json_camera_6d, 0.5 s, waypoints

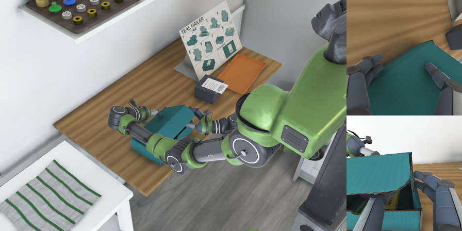R 45 0 1727, -84 -37 39, 54 -60 59, 9, tips 0 1 142, 12 26 145, -12 26 146. L -114 23 1726, 21 22 95, 87 -48 -8, 92, tips 0 55 146, 12 -54 147, -12 -54 146. Base. Camera 2221, 0 -70 -71
{"right": {"position": [0.045, 0.000, 1.727], "rotation": [-0.012, -0.710, -0.704, 0.543, -0.596, 0.592], "gripper": 0.009, "thumb": [0.000, 0.001, 0.142], "index": [0.012, 0.026, 0.145], "middle": [-0.012, 0.026, 0.146]}, "left": {"position": [-0.114, 0.023, 1.726], "rotation": [-0.444, -0.849, 0.287, 0.872, -0.483, -0.079], "gripper": 0.092, "thumb": [0.000, 0.055, 0.146], "index": [0.012, -0.054, 0.147], "middle": [-0.012, -0.054, 0.146]}, "base": [0.000, 0.000, 0.000]}

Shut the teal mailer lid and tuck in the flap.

{"right": {"position": [0.084, 0.021, 1.708], "rotation": [-0.012, -0.710, -0.704, 0.542, -0.596, 0.592], "gripper": 0.092, "thumb": [0.000, -0.053, 0.145], "index": [0.012, 0.064, 0.146], "middle": [-0.012, 0.063, 0.146]}, "left": {"position": [-0.113, 0.024, 1.727], "rotation": [-0.440, -0.850, 0.290, 0.875, -0.479, -0.076], "gripper": 0.092, "thumb": [0.000, 0.055, 0.145], "index": [0.012, -0.055, 0.147], "middle": [-0.012, -0.054, 0.146]}, "base": [0.000, 0.000, 0.000]}
